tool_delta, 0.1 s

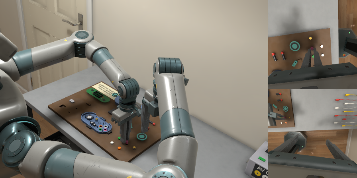R 120 667 746, 0 100 0, 59 0 -81, 128. L 20 908 1020, 0 100 0, -69 0 -73, 11. Base. Camera 945, 3 54 84, 100 -6 0

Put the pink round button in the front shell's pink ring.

R500500500500500500500 L492500480500500500498 B500500500
